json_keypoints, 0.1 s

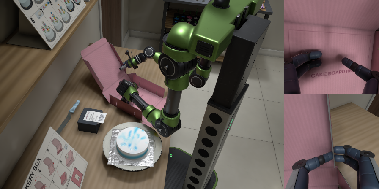R 617 -115 107, 75 -1 -67, -1 -100 0, 0, tips 0 -3 126, 12 12 130, -12 11 131. L 453 18 11, 23 -22 -95, -7 -97 22, 45, tips 0 32 129, 12 -30 131, -12 -30 131. Base. Camera -281 1068 1221, 38 -63 -68, -83 -56 5
{"right": {"points": [527.2, -114.4, 186.5, 616.9, -105.3, 106.6, 616.7, -125.3, 106.7], "thumb": [0.0, -2.6, 126.0], "index": [11.5, 11.6, 129.7], "middle": [-11.5, 11.5, 131.1]}, "left": {"points": [424.7, 45.4, 124.9, 450.5, -13.1, 18.3, 454.8, 49.9, 4.4], "thumb": [0.0, 31.6, 129.2], "index": [11.5, -30.1, 130.6], "middle": [-11.5, -30.0, 130.7]}, "base": [0.0, 0.0, 0.000]}

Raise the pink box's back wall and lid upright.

{"right": {"points": [484.3, -112.5, 179.5, 588.9, -102.1, 120.9, 589.0, -122.1, 120.8], "thumb": [0.0, 4.3, 121.4], "index": [11.5, 2.2, 124.9], "middle": [-11.5, 0.2, 124.5]}, "left": {"points": [423.6, 46.8, 115.4, 449.3, -15.4, 10.4, 453.9, 50.9, -5.5], "thumb": [0.0, 31.7, 129.2], "index": [11.5, -30.6, 131.1], "middle": [-11.5, -37.8, 137.0]}}
